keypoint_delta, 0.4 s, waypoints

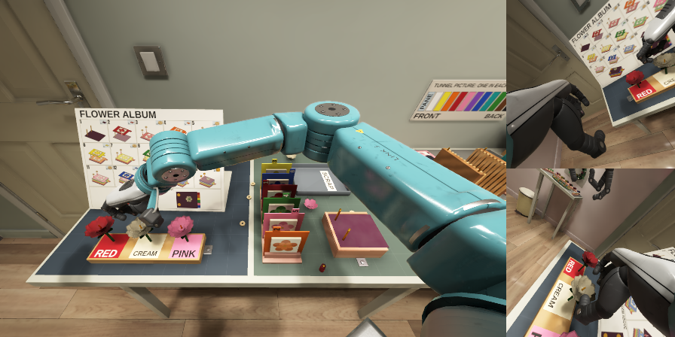R -263 361 236, -12 99 -5, -98 -12 16, 30, tips 16 16 107, 16 78 108, 6 44 74. L -466 258 108, 0 100 0, 26 0 -97, 38, tips 15 -11 114, 15 -83 115, 6 -43 74. Base. Head -28 40. Camera 460, 0 64 77, 100 0 0

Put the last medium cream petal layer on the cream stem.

R511474504500501499500501501t500500500i500500500m500500500 L500500500499500505502500496t500500500i500500500m500500499 B500500500
